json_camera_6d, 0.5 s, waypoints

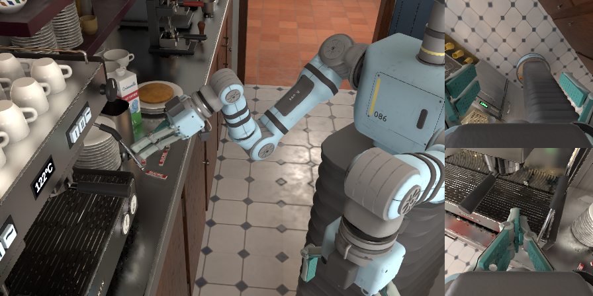R -178 -1 960, -81 57 11, -30 -58 76, 0. L 168 222 600, -1 80 60, -63 -47 62, 120. Camera 1821, 1 -80 -60
{"right": {"position": [-0.178, -0.001, 0.960], "rotation": [-0.496, -0.581, -0.646, -0.304, -0.581, 0.755], "gripper": 0.000}, "left": {"position": [0.168, 0.222, 0.600], "rotation": [-0.774, 0.377, -0.510, -0.634, -0.468, 0.616], "gripper": 0.120}}

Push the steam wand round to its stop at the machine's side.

{"right": {"position": [-0.187, -0.004, 0.960], "rotation": [-0.470, -0.605, -0.642, -0.310, -0.568, 0.762], "gripper": 0.000}, "left": {"position": [0.168, 0.222, 0.600], "rotation": [-0.774, 0.376, -0.510, -0.634, -0.468, 0.616], "gripper": 0.120}}
